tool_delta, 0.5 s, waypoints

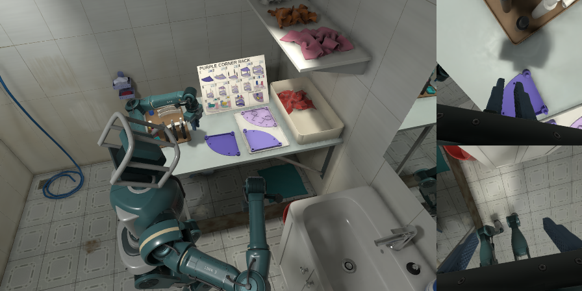R 78 983 517, 0 100 0, 20 0 -98, 110. L -181 1026 1078, 2 100 -2, 53 1 85, 18. Base. Camera 1165, -4 74 67, 100 6 0

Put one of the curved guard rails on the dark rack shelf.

R500500500 L664565481499500449500 B500500500
